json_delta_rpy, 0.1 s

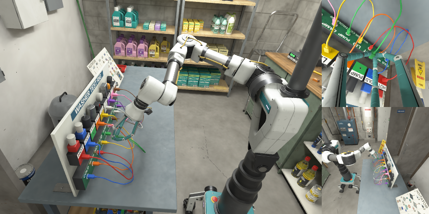R 652 74 183, 49 15 -86, -29 96 1, 5, tips 0 -19 198, 3 1 199, -4 1 200. Base. Camera 395 642 783, 10 -81 -57, -99 -16 6

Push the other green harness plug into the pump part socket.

{"arm": {"position": {"x": 10.7, "y": 2.2, "z": 2.1}, "rotation": {"roll": -0.1, "pitch": 0.2, "yaw": -0.7}, "grip": 0.26}}
